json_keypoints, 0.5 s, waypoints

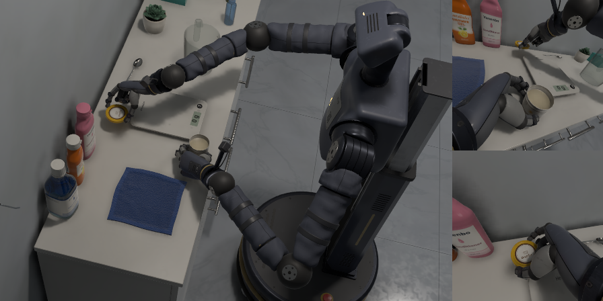R 750 49 60, 28 50 -82, 88 -48 1, 43, tips 16 8 124, 16 87 125, 7 44 63, -10 41 57, -22 41 52. L 484 102 23, 0 -80 -60, -100 1 -1, 49, tips 15 -12 124, 23 -78 125, 6 -74 125, -10 -41 57, -22 -41 52. Camera 344 1295 1632, 3 -61 -79, -97 -20 12
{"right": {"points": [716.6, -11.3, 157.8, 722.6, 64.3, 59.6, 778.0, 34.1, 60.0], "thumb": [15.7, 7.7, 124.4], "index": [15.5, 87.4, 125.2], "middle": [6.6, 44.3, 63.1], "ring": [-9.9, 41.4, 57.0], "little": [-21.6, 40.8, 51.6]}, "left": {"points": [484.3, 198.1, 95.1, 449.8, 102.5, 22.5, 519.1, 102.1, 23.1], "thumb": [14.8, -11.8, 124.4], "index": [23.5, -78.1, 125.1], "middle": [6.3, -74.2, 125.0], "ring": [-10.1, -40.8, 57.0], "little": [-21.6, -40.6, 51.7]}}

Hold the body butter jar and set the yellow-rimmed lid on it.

{"right": {"points": [615.4, -4.7, 193.7, 608.7, 68.0, 95.4, 655.4, 56.1, 95.3], "thumb": [17.3, 29.7, 122.4], "index": [16.9, 65.8, 123.3], "middle": [6.6, 44.7, 62.3], "ring": [-10.4, 41.9, 56.6], "little": [-21.7, 42.0, 50.5]}, "left": {"points": [484.2, 198.1, 94.8, 457.1, 102.5, 22.2, 511.5, 102.2, 22.7], "thumb": [15.8, -32.2, 121.3], "index": [22.4, -66.1, 123.2], "middle": [5.7, -64.3, 122.7], "ring": [-10.0, -43.0, 55.6], "little": [-21.3, -41.0, 50.8]}}
